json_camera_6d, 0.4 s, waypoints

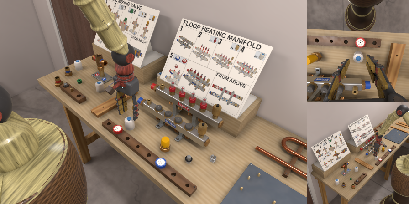R -104 44 980, 0 76 65, -78 -40 47, 58. Base. Camera 760, 0 -76 -65
{"arm": {"position": [-0.104, 0.044, 0.980], "rotation": [-0.620, 0.511, -0.596, -0.785, -0.401, 0.473], "gripper": 0.058}, "base": [0.000, 0.000, 0.000]}

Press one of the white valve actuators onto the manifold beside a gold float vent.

{"arm": {"position": [-0.105, 0.053, 0.987], "rotation": [-0.620, 0.510, -0.596, -0.784, -0.402, 0.472], "gripper": 0.058}, "base": [0.000, 0.000, 0.000]}
